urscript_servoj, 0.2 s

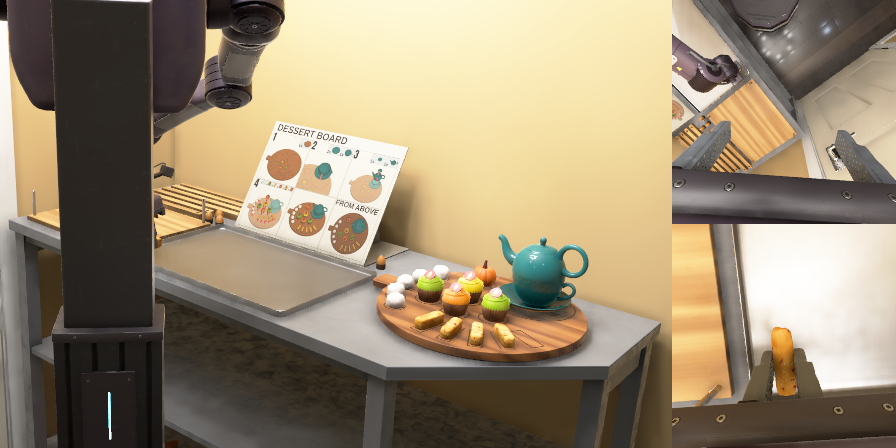R joints 55 -2 -89 41 -61 -38 -6, 522 -29 38, 16 -18 -97, -75 -67 0, 20. L joints 150 19 -137 83 -81 56 135, 513 192 591, 0 0 -100, 0 100 0, 110. Torso joints 909. Base. Camera -1384 -116 665, 94 -17 -29, -16 -99 5
servoj([0.9566, -0.0280, -1.5550, 0.7145, -1.0620, -0.6565, -0.1101]) # right
rq_move(208) # right
servoj([2.6109, 0.3300, -2.3928, 1.4543, -1.4155, 0.9795, 2.3486]) # left
rq_move(0) # left
set_torso([0.909])
set_base([0.000, 0.000, 0.0000])

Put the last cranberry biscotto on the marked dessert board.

servoj([0.9621, 0.1221, -1.5142, 0.9735, -1.1967, -0.7208, 0.0808]) # right
rq_move(219) # right
servoj([2.6139, 0.3304, -2.3902, 1.4576, -1.4169, 0.9795, 2.3512]) # left
